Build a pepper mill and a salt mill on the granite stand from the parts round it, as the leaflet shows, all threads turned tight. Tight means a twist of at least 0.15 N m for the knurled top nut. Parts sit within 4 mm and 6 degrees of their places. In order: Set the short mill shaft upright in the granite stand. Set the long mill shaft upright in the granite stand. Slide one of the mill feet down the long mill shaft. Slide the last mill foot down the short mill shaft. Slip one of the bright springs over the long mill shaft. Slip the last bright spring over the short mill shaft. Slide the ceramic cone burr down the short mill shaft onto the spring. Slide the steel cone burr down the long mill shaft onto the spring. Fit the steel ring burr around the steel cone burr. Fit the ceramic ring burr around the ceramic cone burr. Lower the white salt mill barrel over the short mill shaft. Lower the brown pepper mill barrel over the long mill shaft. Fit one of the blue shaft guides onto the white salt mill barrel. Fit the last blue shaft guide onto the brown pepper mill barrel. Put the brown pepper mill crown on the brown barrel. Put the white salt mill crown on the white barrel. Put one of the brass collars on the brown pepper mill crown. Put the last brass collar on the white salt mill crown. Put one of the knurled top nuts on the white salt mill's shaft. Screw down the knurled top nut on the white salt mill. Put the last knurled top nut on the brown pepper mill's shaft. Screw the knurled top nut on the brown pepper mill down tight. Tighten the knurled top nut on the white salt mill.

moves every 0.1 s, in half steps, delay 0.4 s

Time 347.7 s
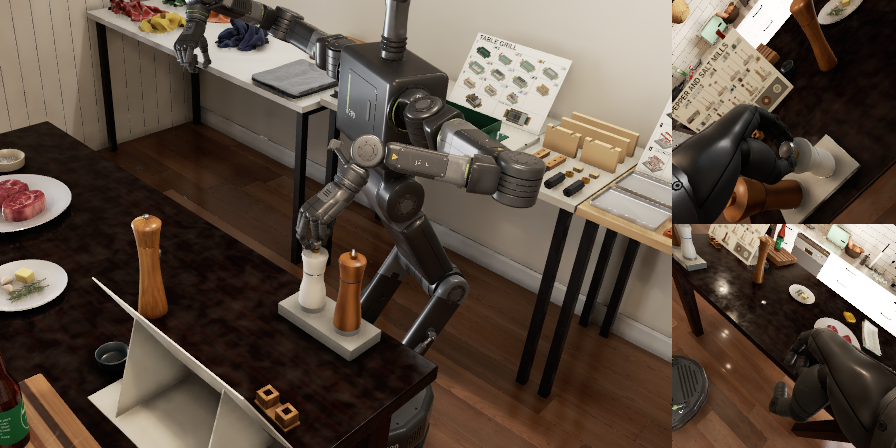C533 R415693747523597489458500409015t517526607i518568607m506544574r490540566l479539560e471676814 L501718573501600500592499538017t515468624i524435625m506437625r491460559l479461554e602674573

L499500498500600500500
L498500501500606500500r500499499l500499499
L499500498500608500500
L498500501500610500500
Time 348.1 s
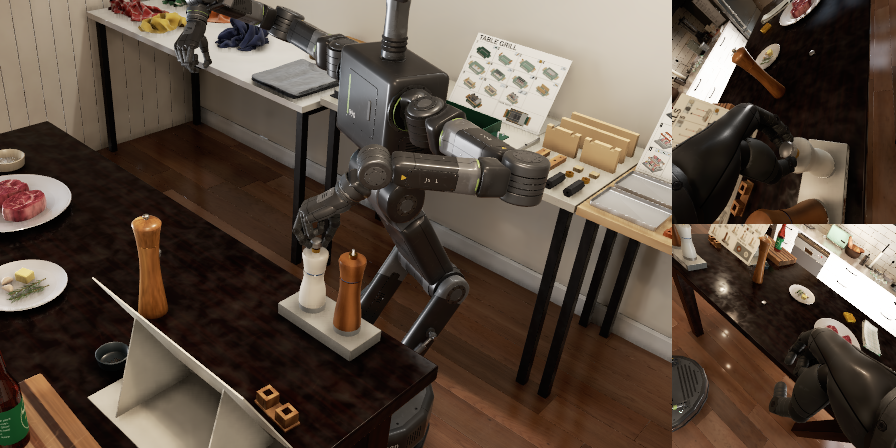C533 R415693747523597489458500409015t517526607i518568607m506544574r490540566l479539560e471676814 L502718573500600500597500475017t515468624i524435625m506437625r490459557l478459552e600675571

L499500498500608500500r500498499e403520477
L500500500500594500500
L500498500499554498500
hold
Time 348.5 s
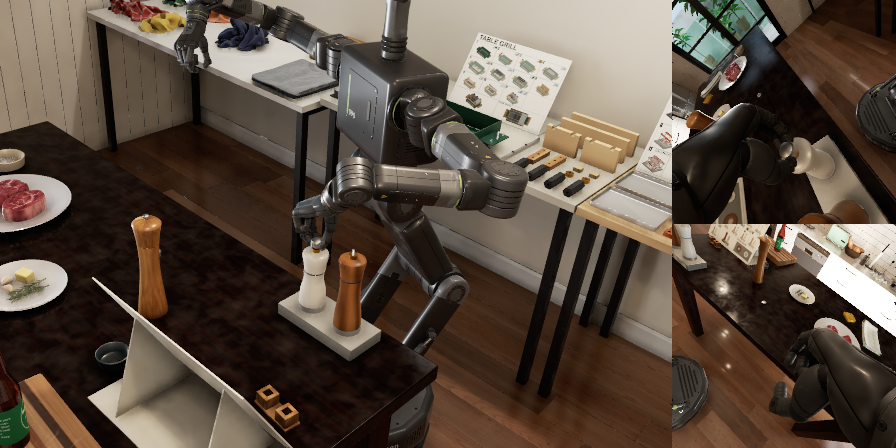C533 R415693747523597489458500409015t517526607i518568607m506544574r490540566l479539560e471676814 L501718573500600500555500417017t515468624i524435625m506437625r490458556l478458551e584680565

L502500499497502499500
hold
Lt501486496i498508498m500506498
L500500500500500500500t500494498i499504499m500503499
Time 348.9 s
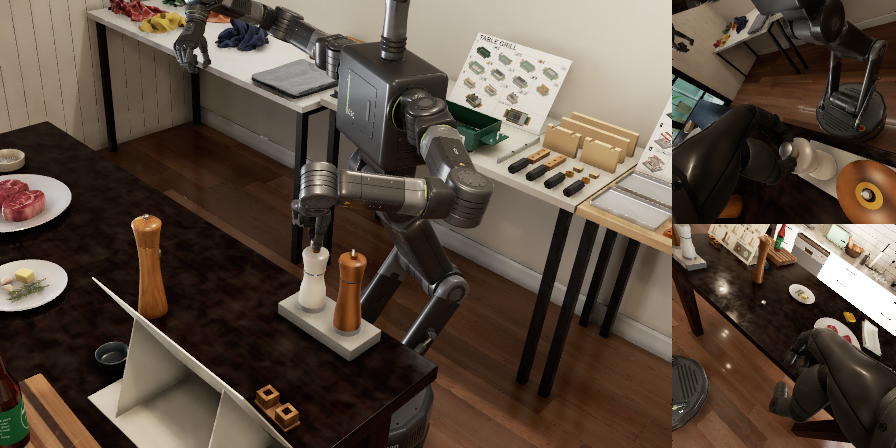C533 R414694747523597489458500409015t517526607i518568607m506544574r490540566l479539560e471676814 L501718573500600501506501400017t515468624i524435625m506437625r490457556l478458551e572682563

Lt500501500i500499500m500499500
Lt500501500
Lt500501500i500498500m500498500
Lt500502500i500498500m500497500
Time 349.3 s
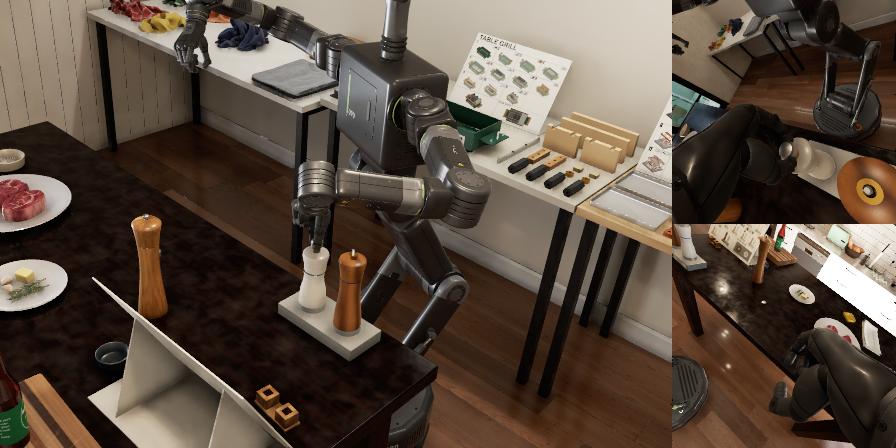C533 R415693747523597489458500409015t517526607i518568607m506544574r490540566l479539560e471676814 L501718573500600500506500400018t515469624i524435625m506437625r490457556l478458551e572682563

L502498499t500505500i500496500m500495500
Lt500505500r500501502l500501501
Li500498500r500502506l501502505
Lr500502504l500502504
Lr500501506l501502506
Lr500501505
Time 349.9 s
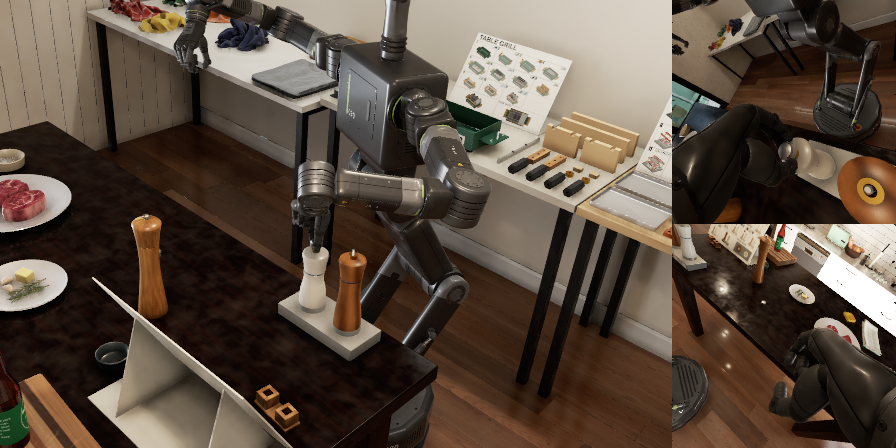C533 R415693747523597489458500409015t517526607i518568607m506544574r490540566l479539560e471676814 L501718573500600500506500400025t515473624i524432625m506433625r490457556l478458551e572682563

L500500500500498500500l501500504
L500500500500466500500
L500500500500426500500i499500500r500500501l500500501
L503498501500400500500
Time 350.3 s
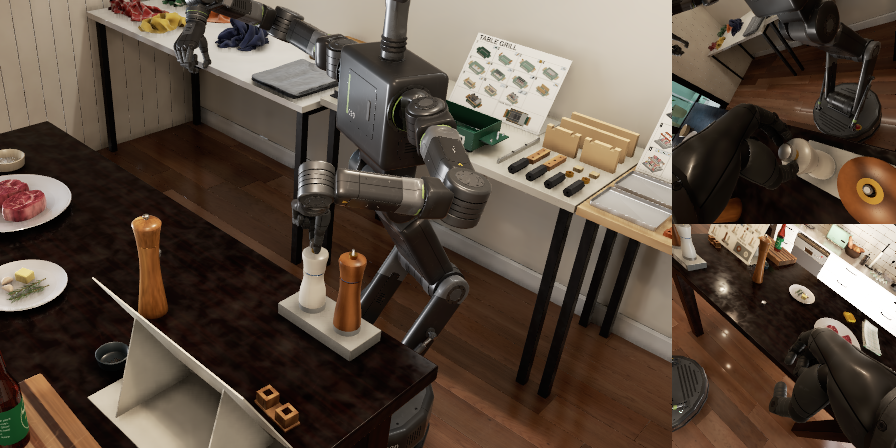C533 R415693747523597489458500409015t517526607i518568607m506544574r490540566l479539560e471676814 L501718573500600500506500400031t515476624i524430625m506431625r490459563l479461557e572682563

L504498501500392500500
L503498501501392502500
L500496500501392502500
L498498501501394502500
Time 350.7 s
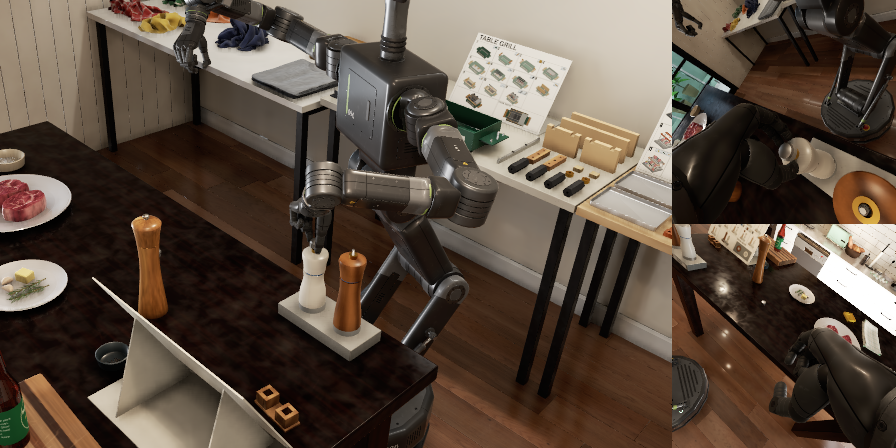C533 R414694747523597489458500409015t517526607i518568607m506544574r490540566l479539560e471676814 L501719573501600500538500407031t515476624i524430625m506431625r490460566l479461560e583680565

L498498501499402503500
L498498501498406501500
L498498501500408500500
L498500501501408502500
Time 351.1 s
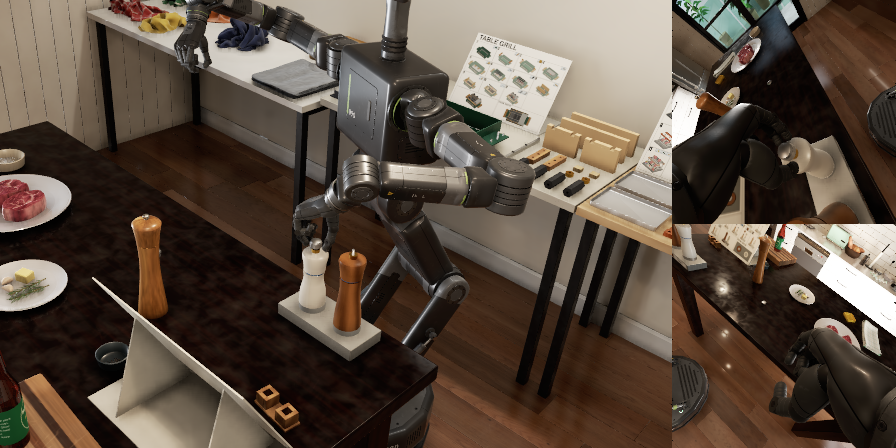C533 R415693747523597489458500409015t517526607i518568607m506544574r490540566l479539560e471676814 L501718573501600500587499450031t515476624i523430625m506431625r490460566l479461560e596676570

L500500500500408500500
L497498499500408500500
L497498497500434500500
L497498497498472501500
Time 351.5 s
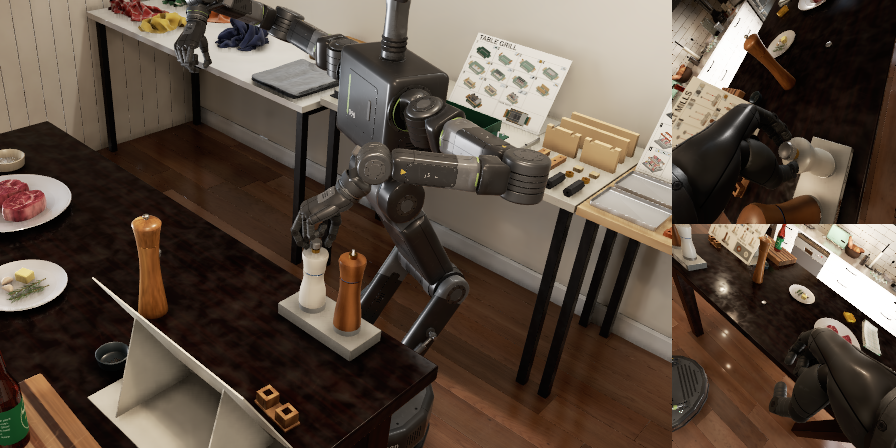C533 R415693747523597489458500409015t517526607i518568607m506544574r490540566l479539560e471676814 L501718573501600500597499523031t515476624i523430625m506431625r490460566l479461560e603673573

hold
L500500500500500500500t500498500i500502500m500501500
Lt500495500i500505500m500504500
hold
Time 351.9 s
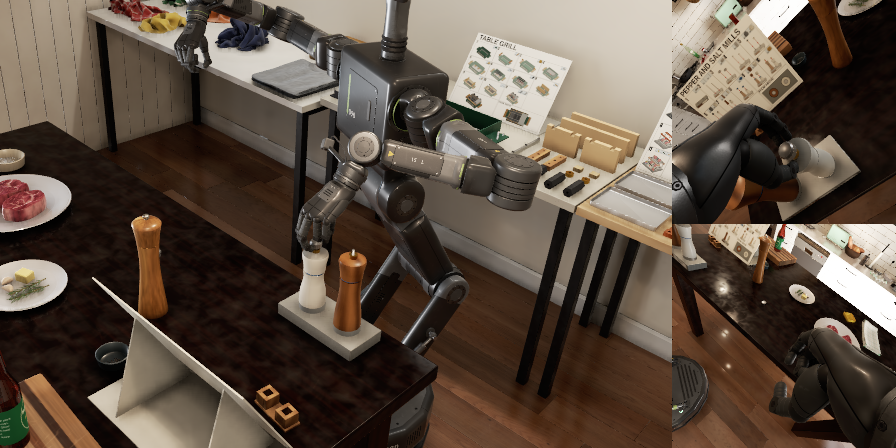C533 R415693747523597489458500409015t517526607i518568607m506544574r490540566l479539560e471676814 L501718573500600500573500568031t515476624i523430625m506431625r490460566l479461560e596676570

Lt500496500i500505500m500504500
Lt500496500i500505500m500504500
Lt500501500i500503500m500504500
Lt500499500m500499500
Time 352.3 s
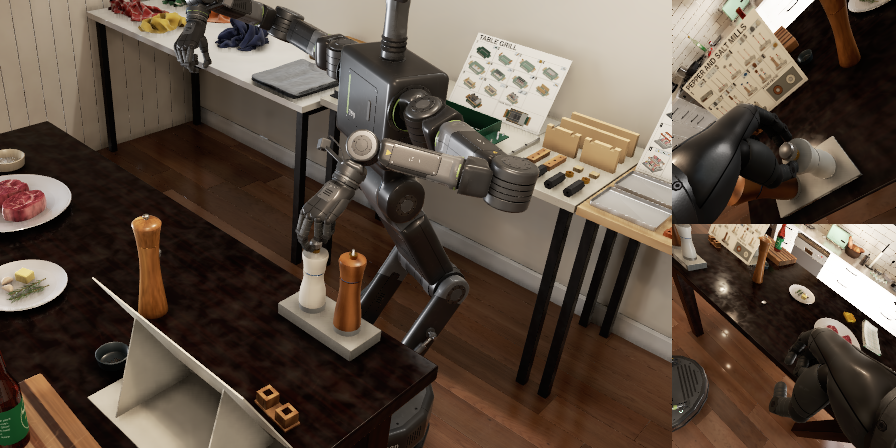C533 R415693747523597489458500409015t517526607i518568607m506544574r490540566l479539560e471676814 L501718573499600500573501569027t515474624i523432625m506432625r490460566l479461560e596676570

Lt501492498i500503499m500501499r500500499l500500499
Lt501485496i499506498m500504498r500500497l500500497
Lt501485496i499507498m500506498l501500497
Lt501490497m500505498r500500497
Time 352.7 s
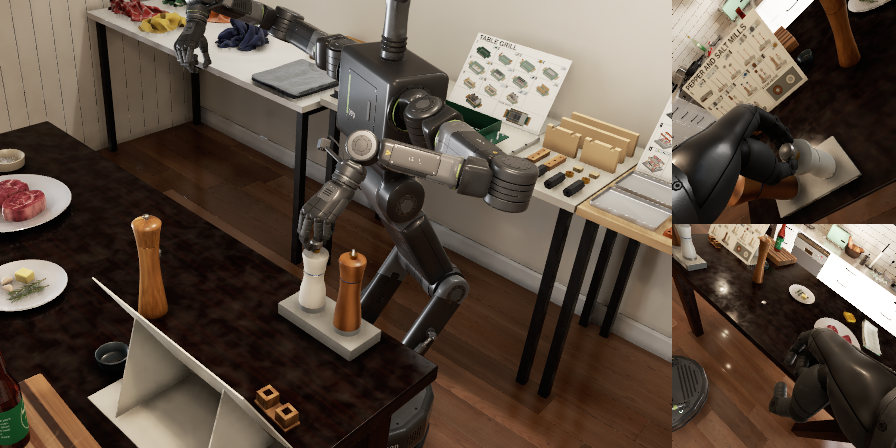C533 R415693747523597489458500409015t517526607i518568607m506544574r490540566l479539560e471676814 L501718573500600500573501568021t515472625i524437626m506436625r490460566l479461560e596676570

Lt501490497r500500497l501499497
L500498500500504500500
L502500499502534499500t501489497r500500497l500500498
L502500499501570497500t501488497r500500497l500500498e543486519
L501500497500590500500t501487496i499507497m500506498l500500498
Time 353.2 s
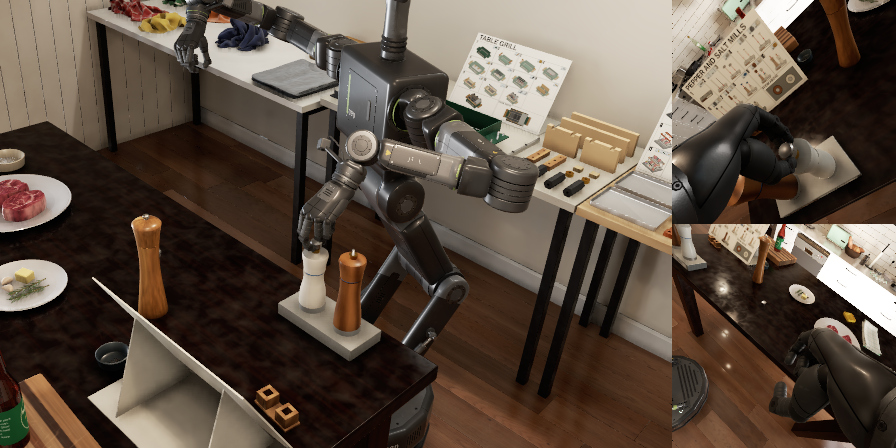C533 R415693747523597489458500409015t517526607i518568607m506544574r490540566l479539560e471676814 L501718573500600500573500568018t515469624i524437626m506436625r490460562l479461557e596676570

L499498498501594502500t501485495i499508497r499499498l500499498
L501500497501592502500m500507498
L499498498501592502500l500499499
L497498499501594502500r500499499l500499499
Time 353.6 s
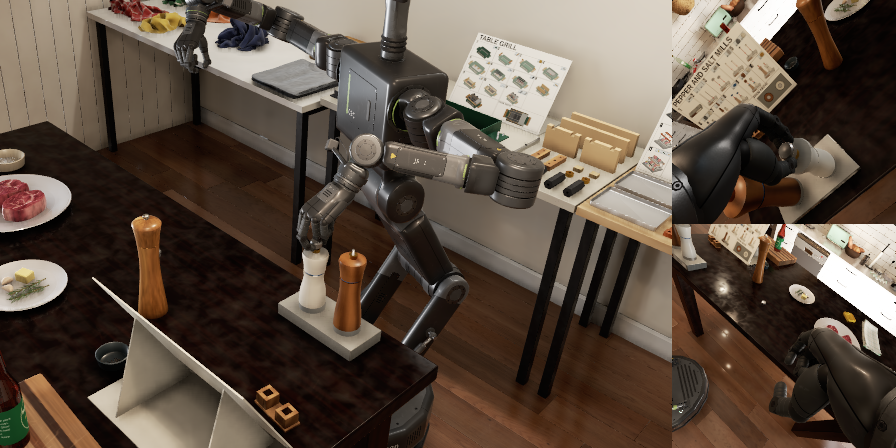C533 R415693747523597489458500409015t517526607i518568607m506544574r490540566l479539560e471676814 L501718573501600500586499550018t515469624i524437626m506437624r491460559l479460554e600674572

L497500499500600500500
L499500498500606500500
L500498500500608500500r500498499
L500500500500610500500e409524468
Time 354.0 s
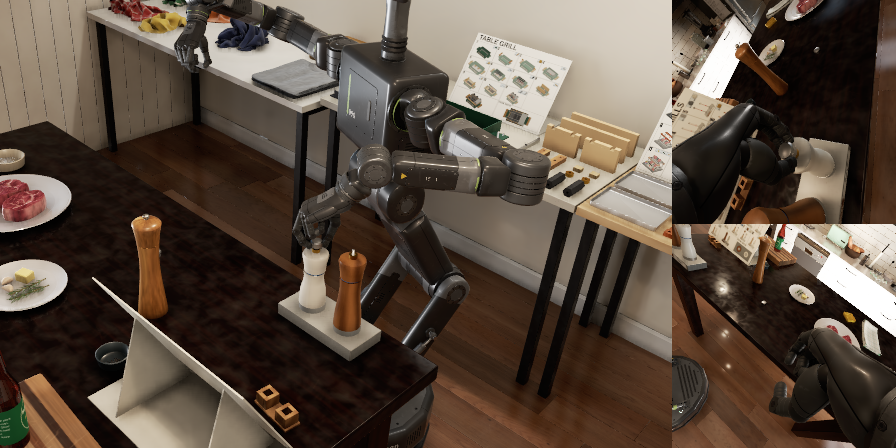C533 R415693747523597489458500409015t517526607i518568607m506544574r490540566l479539560e471676814 L501718573500600500598500480017t516469624i524437625m506437625r490459557l478459552e600674572

L500500500500610500500
L499498498500602500500
L500498500499566498500
L500498500497528499500
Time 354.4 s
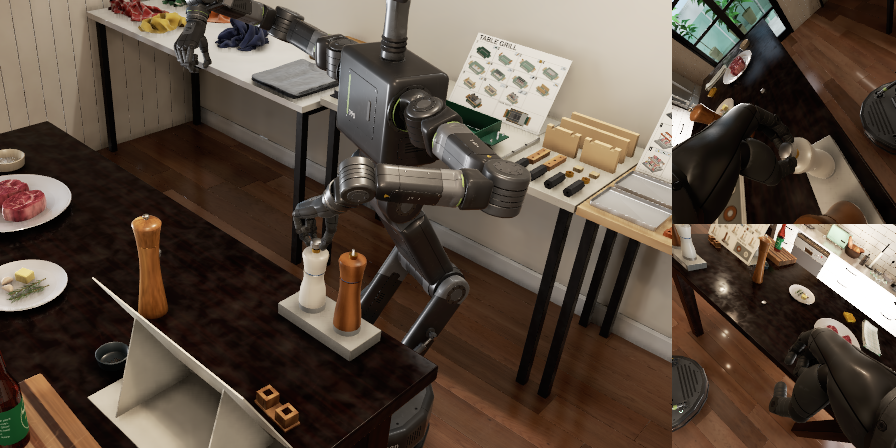C533 R415693747523597489458500409015t517526607i518568607m506544574r490540566l479539560e471676814 L501718573500600500567500426017t516469624i524437625m506437625r490458556l478459551e590679567

hold
hold
hold
hold
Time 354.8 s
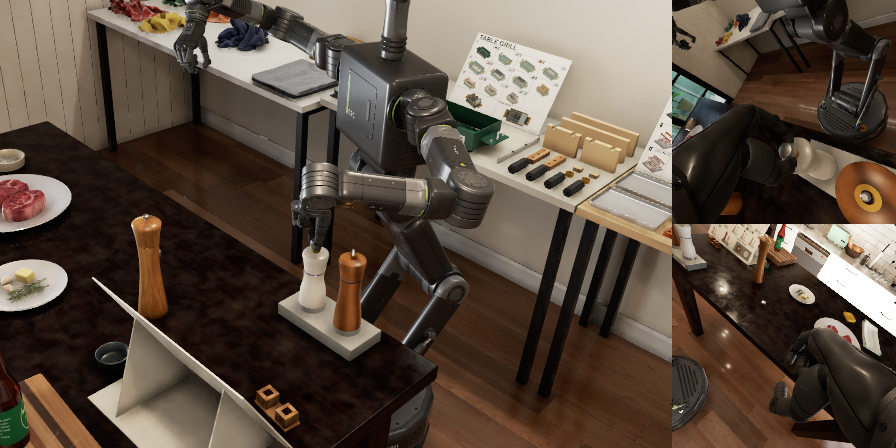C533 R414694747523597489458500409015t517526607i518568607m506544574r490540566l479539560e471676814 L501718573500600501507501400017t516469624i524437625m506437625r490457556l478459551e572682563

Lt501489497i498506498m500505498
Lt500496499i499502499m500502499
Lt500501500i500499500m500499500
Lt500501500m500499500
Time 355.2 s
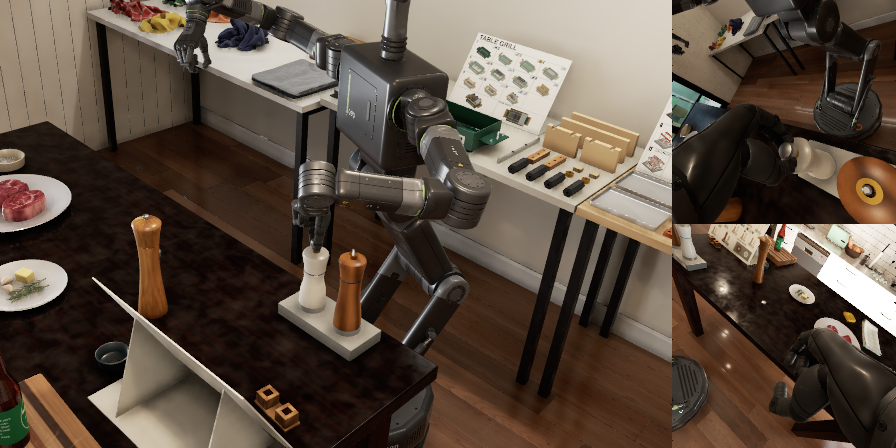C533 R415693747523597489458500409015t517526607i518568607m506544574r490540566l479539560e471676814 L501718573500600500506500400017t516469624i524437625m506436625r490457556l478459551e572682563

Lt500501500i500498500m500498500
Lt500502500i500498500m500498500
Lt500504500i500496500m500496500
Lt500503500
Lt500502500r500502502l500501501
Lt500501500i500499500r500501504l500501503
Lt500502500r500503504l501503504
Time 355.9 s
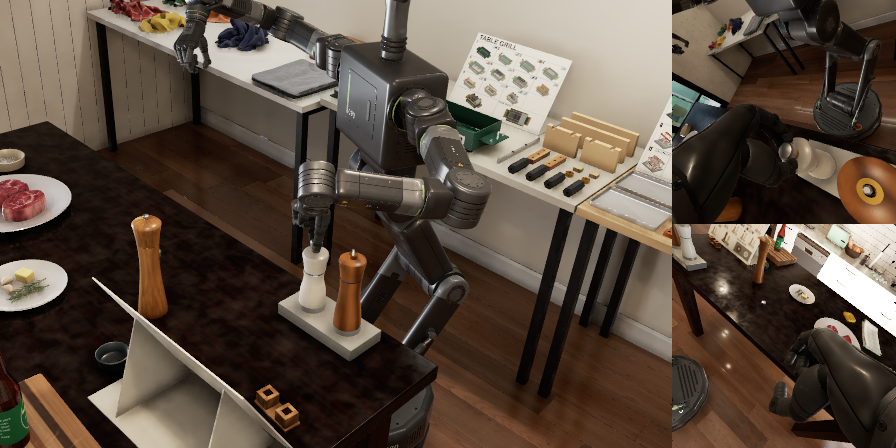C533 R415693747523597489458500409015t517526607i518568607m506544574r490540566l479539560e471676814 L501718573500600500506500400023t515472624i524434625m506434625r490457556l478459551e572682563

L500500500r500501506l501501505
L498498501500494500500i499499500r500500504
L498498501500460500500r500500504l500500502
L500498500500420500500l500500502
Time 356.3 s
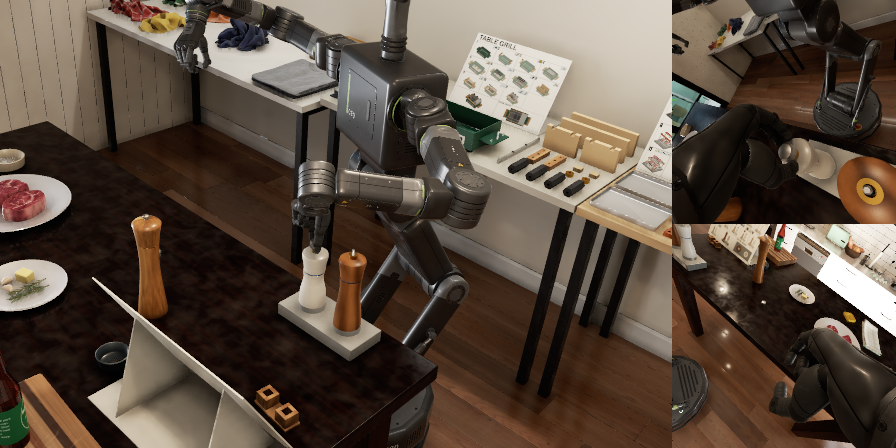C533 R415693747523597489458500409015t517526607i518568607m506544574r490540566l479539560e471676814 L501718573500600500506500400029t515475624i524431625m506431625r490459559l478460554e572682563

L502498499500396500500r500500502
L504498501501392502500l500500502
L503498501501392502500r500500501
L501498502501394502500
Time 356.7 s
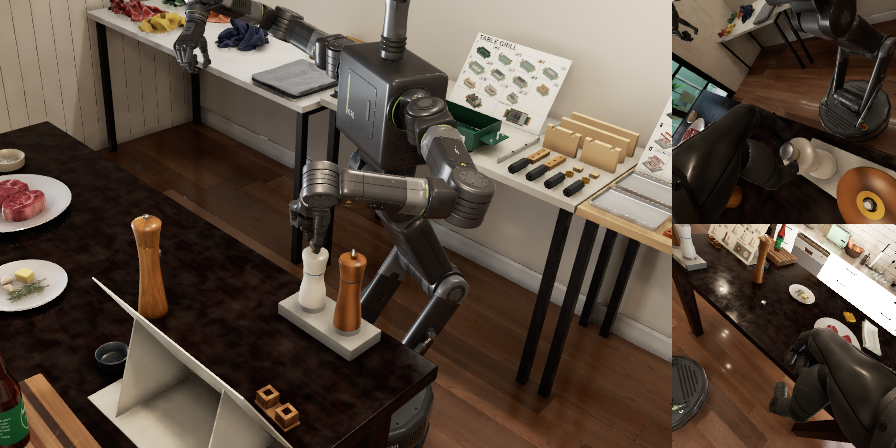C533 R414694747523597489458500409015t517526607i518568607m506544574r490540566l479539560e471676814 L501718573500600500524500403031t515476624i523430625m506431625r490459564l479461557e574682563

L498498501501398502500
L498498501501402502500
L498500501500406500500e530492513
L498500501500408500500
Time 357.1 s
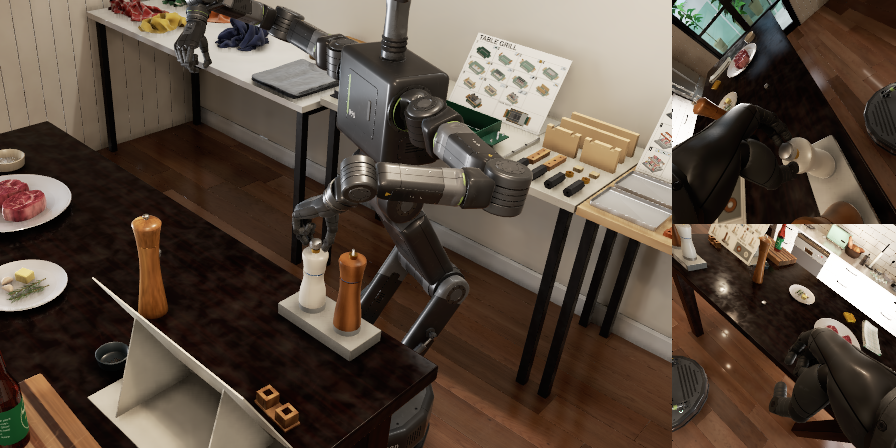C533 R415693747523597489458500409015t517526607i518568607m506544574r490540566l479539560e471676814 L501718573501600500588499453031t515476624i523430625m506431625r490460566l478461560e596676570

L498498501500408500500
L500500500500404500500
L497498499499410503500
L497498497499442503500
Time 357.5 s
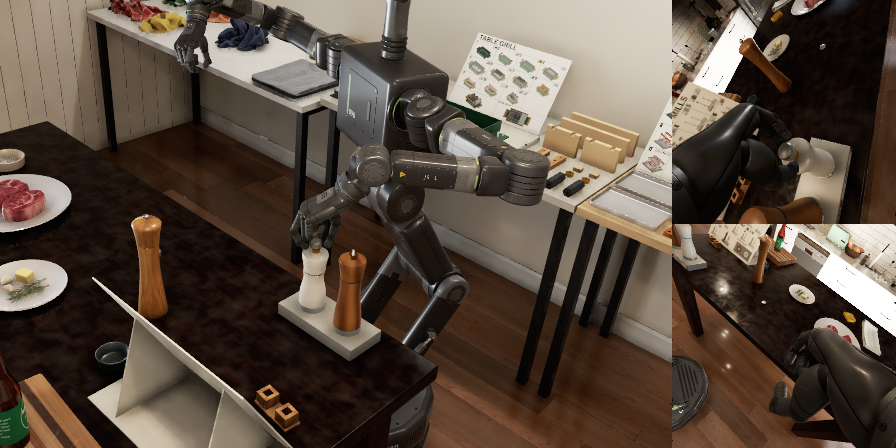C533 R415693747523597489458500409015t517526607i518568607m506544574r490540566l479539560e471676814 L501718573501600500600499509031t515476624i523430625m506431625r490460566l478461560e602673573

hold
hold
Lt500498500i500502500m500503500
Lt500496500i500504500m500504500
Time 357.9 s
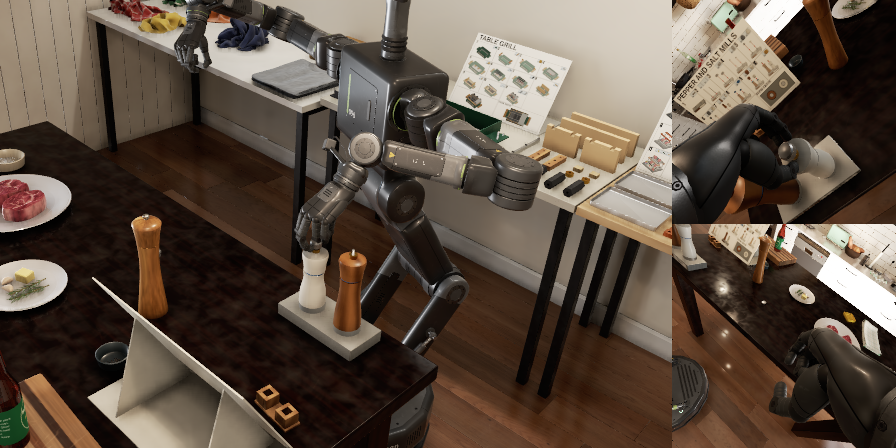C533 R415693747523597489458500409015t517526607i518568607m506544574r490540566l479539560e471676814 L501718573499600500574501567031t515476624i523430625m506431625r490460566l478461560e596676570

Lm501504500
Lt500497500i500504500m501504500
Lt500497500i500504500m500504500
Lt500497500i500504500m500505500
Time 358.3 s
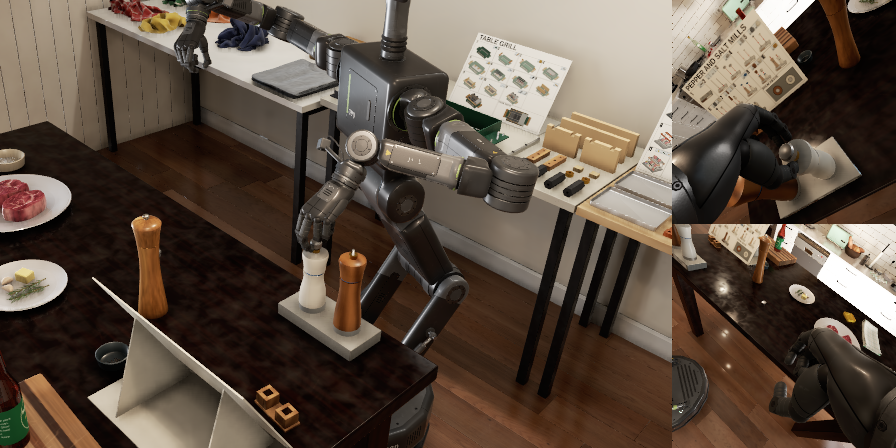C533 R415693747523597489458500409015t517526607i518568607m506544574r490540566l479539560e471676814 L501718573499600500573501568027t515474624i523432625m506433625r490460566l478461560e596676570

Lt500502500i500504500m500499500
Li500505500
Lt500497500i501500500m500502500
Lt500490499i500502499m499506499r500500499l501500499
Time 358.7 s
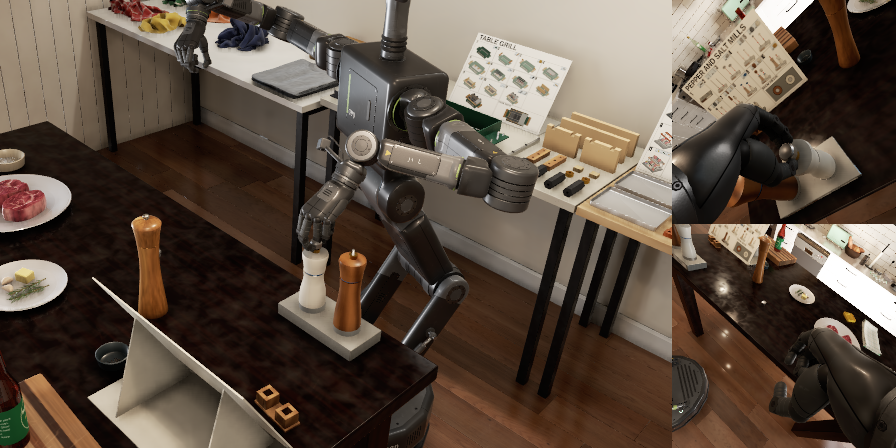C533 R415693747523597489458500409015t517526607i518568607m506544574r490540566l479539560e471676814 L501718573499600500573501568021t515472624i523436625m506436625r490460566l478461560e596676570

Lt501488497i499503498m499507498r500500497l501500497
Lt501492498
Lt501491497i499504498r500500497l501500497
Lt501489497i499505499m500507497r500500497l501500497
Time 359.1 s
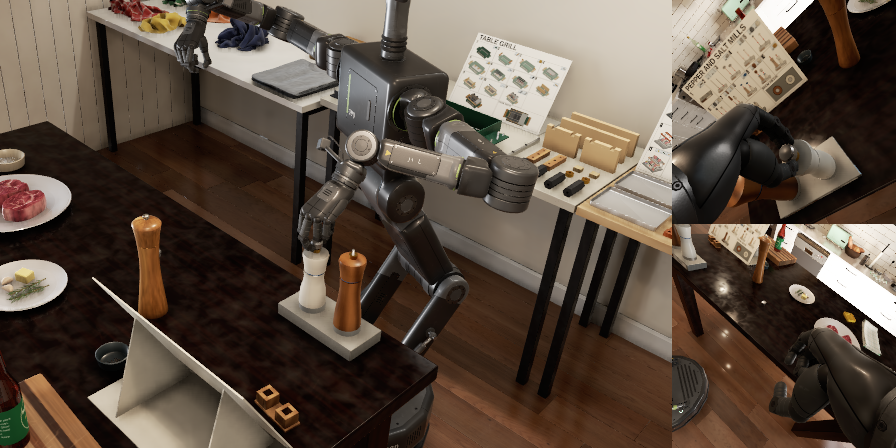C533 R415693747523597489458500409015t517526607i518568607m506544574r490540566l479539560e471676814 L501718573499600500573501568019t515472625i524438625m506437626r490460566l479461559e596676569

L500498500500508500500
L500500500501540497500t501488497i499505499m500507497r500500497l500500498
L500500500501574497500t500488497l500500498
L502500499500592500500t499487496i499506498m500507497r499499497
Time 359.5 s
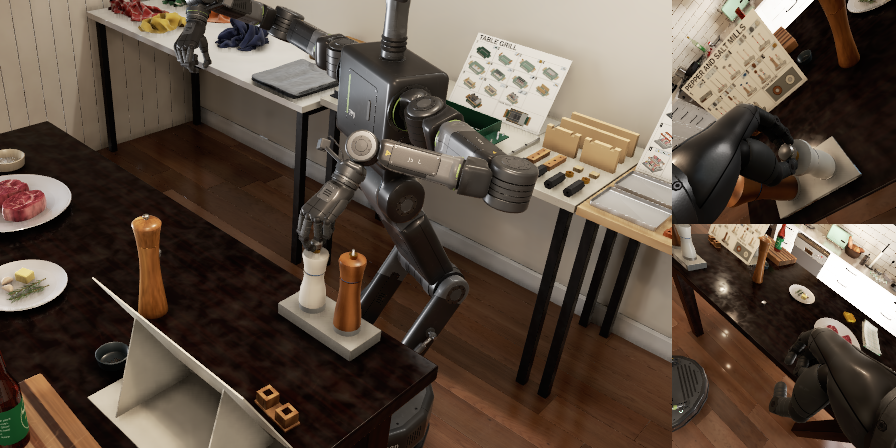C533 R415693747523597489458500409015t517526607i518568607m506544574r490540566l479539560e471676814 L501718573499600500573501568018t515471624i523439624m506437626r490460562l479461556e596676569

L501500497501592502500t499485496i499507498m500508497l500499498
L501500497501590502500t499484496m500509497
L499500498501594502500r500499499l500499499
L497500499501598502500t499484495r500499499l500499499
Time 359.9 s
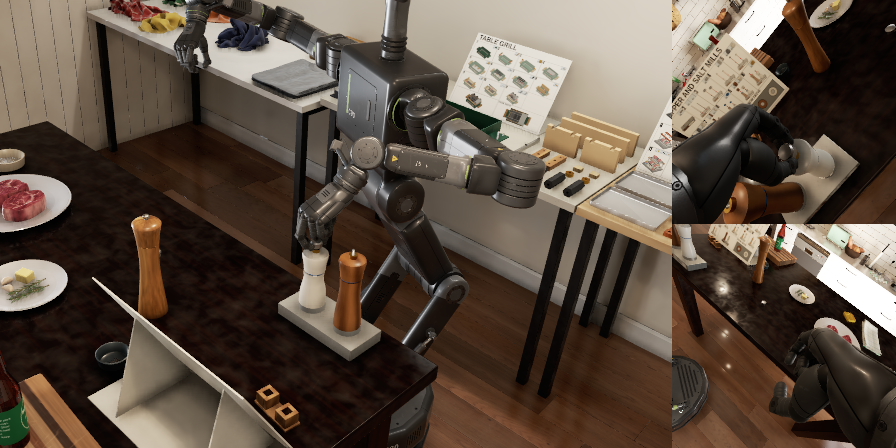C533 R415693747523597489458500409015t517526607i518568607m506544574r490540566l479539560e471676814 L501718573501600500595499532017t516471624i523439625m506438625r490460559l479461553e602673572

L497500499500600500500r500499499
L499500498500606500500
L499500498500610500500
L499500498500610500500e405526470
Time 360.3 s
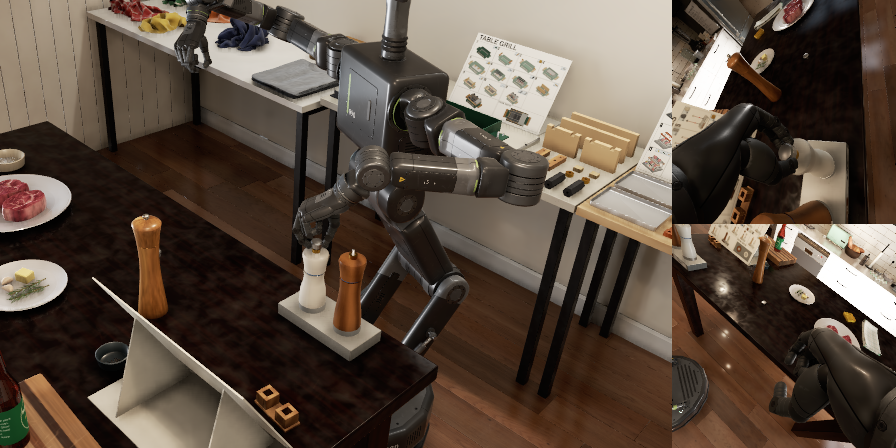C533 R415693747523597489458500409015t517526607i518568607m506544574r490540566l479539560e471676814 L501718573500600500597500477017t516470624i523439625m506438625r490459557l479460552e601673572

L499500498500610500500
L499500498499596498500
L500500500499558498500
hold
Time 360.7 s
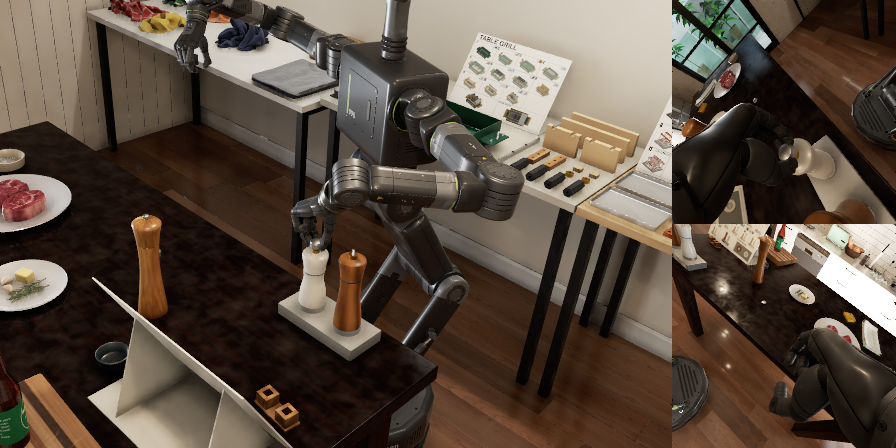C533 R415693747523597489458500409015t517526607i518568607m506544574r490540566l479539560e471676814 L501718573499600500556500417017t516470624i523439625m506438626r490458556l478459551e589679567

L502500499
hold
hold
hold
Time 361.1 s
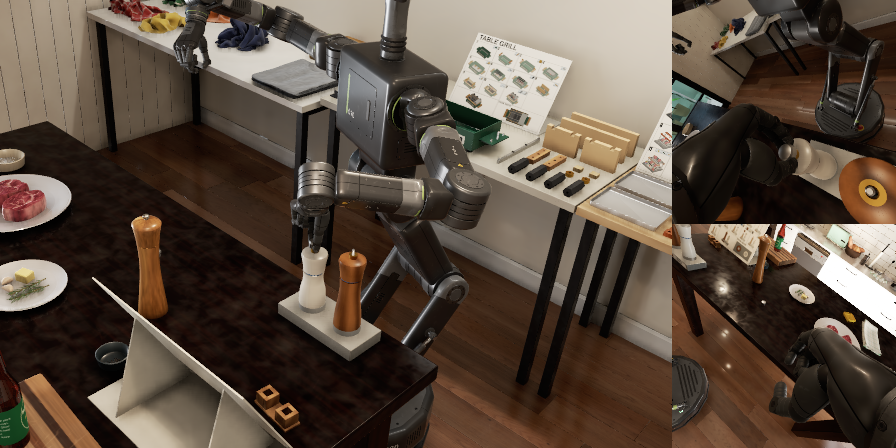C533 R414694747523597489458500409015t517526607i518568607m506544574r490540566l479539560e471676814 L501718573500600501506501400017t516470624i523439625m506438626r490458556l478459551e572683563

Lt498490497i499505498m500506497r500499499l500499500
Lt500498500i500501500m500502500r500499500l500499500
Lt500501500i500499500m500499500r500501500l500501500
Lt500501500i500498500m500498500r500501500l500501500
L500500500500502500500t500501500i500498500m500498500
Lt500502500i500497500m500497500
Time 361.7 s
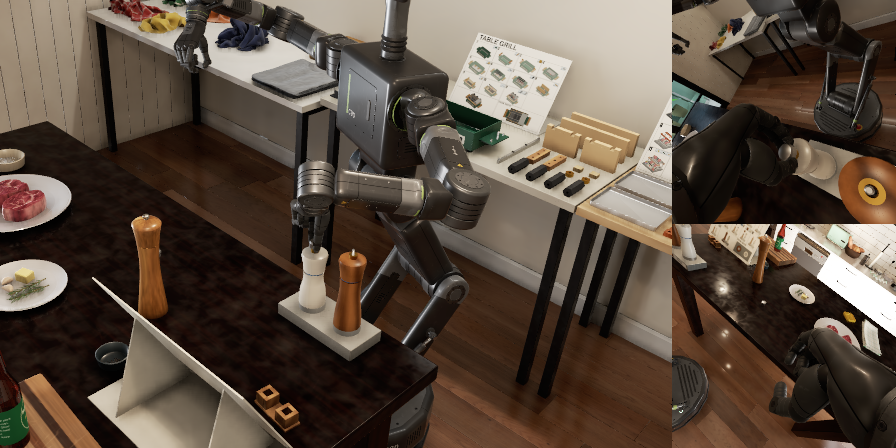C533 R415693747523597489458500409015t517526607i518568607m506544574r490540566l479539560e471676814 L501718573500600500506500400017t516471624i523439625m506438625r490458556l478459551e572683563

Lt500505500i500494500m500494500r500501502l501500501
Li500494500r500501504l501501503
L502498499t499502500r500501507l501502504
Ll500501505
Lr500500504l500500504
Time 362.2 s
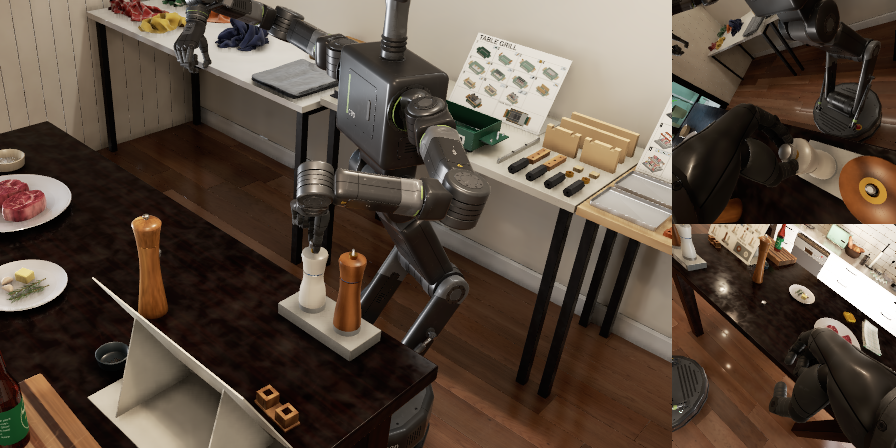C533 R415693747523597489458500409015t517526607i518568607m506544574r490540566l479539560e471676814 L501719573500600500505500400024t516474625i523436625m506434626r490459556l478459551e571683563

Ll501501503
L502498499500486500500r500500502l501500502
L502498499500450500500r500500502l500500502
L502500499500414500500
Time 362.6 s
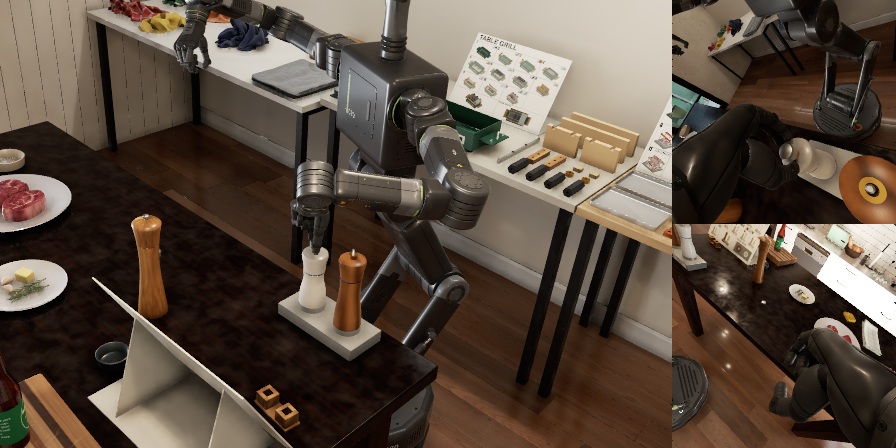C533 R415693747523597489458500409015t517526607i518568607m506544574r490540566l479539560e471676814 L501718573500600500505500400032t515477625i523431625m506430626r490460563l478461556e571683563

L502498499500396500500
L502498499501390502500
L501496502501390502500
L501498502501392502500
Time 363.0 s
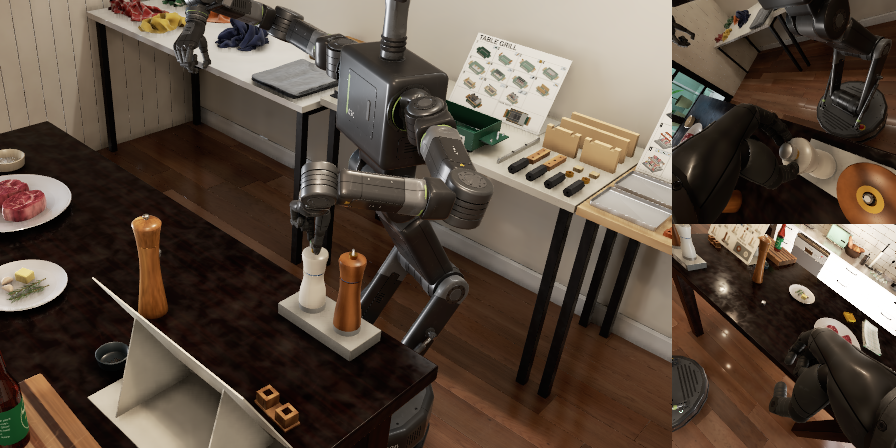C533 R414694747523597489458500409015t517526607i518568607m506544574r490540566l479539560e471676814 L501719573500600500527500404032t515477625i523430625m506430626r490460566l479461559e579681564

L498498501499398503500
L498498501498402501500e543488519
L498498501500408500500
L498498501501410502500
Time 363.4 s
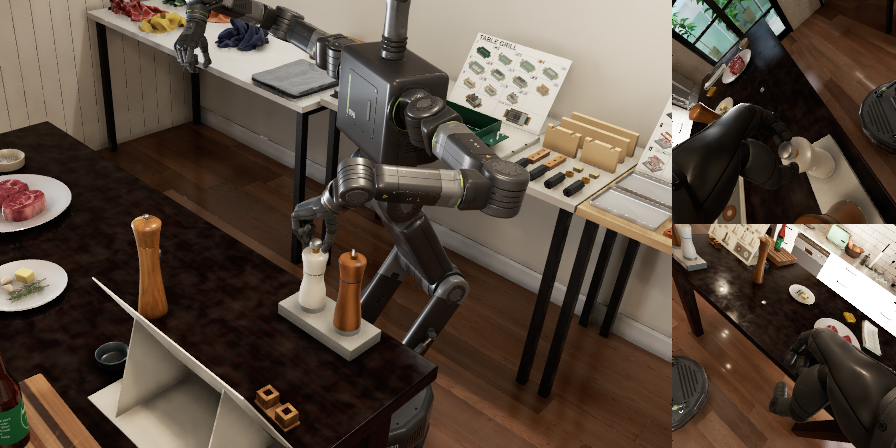C533 R415693747523597489458500409015t517526607i518568607m506544574r490540566l479539560e471676814 L501719573501600500580499440032t515477625i523430625m506430626r490460566l478461559e593677568

L498500501501408502500
L497498499500404500500
L495498498500416500500
L497498497498450501500
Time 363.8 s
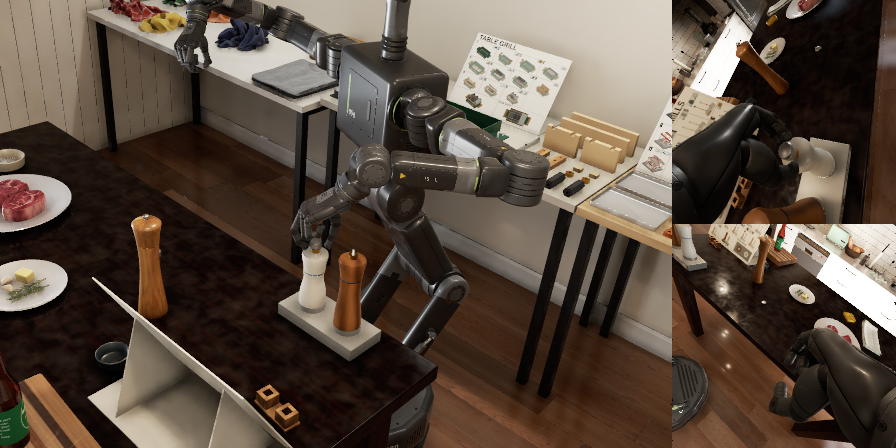C533 R415693747523597489458500409015t517526607i518568607m506544574r490540566l479539560e471676814 L501718573501600500599499513032t515477625i523430625m506430626r490460566l478461559e603673573

hold
hold
Lt500495500i500504500m500506500
L500500500t500494500
